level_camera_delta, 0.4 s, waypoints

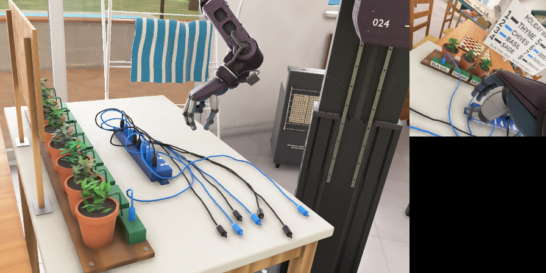R 22 354 871, -4 99 -13, -97 -7 -22, 18, tips 13 24 104, 20 55 105, 5 55 106, -8 34 55, -17 33 50. Base. Camera 536, 4 40 92, 100 -9 0

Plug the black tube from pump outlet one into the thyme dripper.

R501500498500500500501t500500500i500500500m500500500r500500500l500500500 B509543497
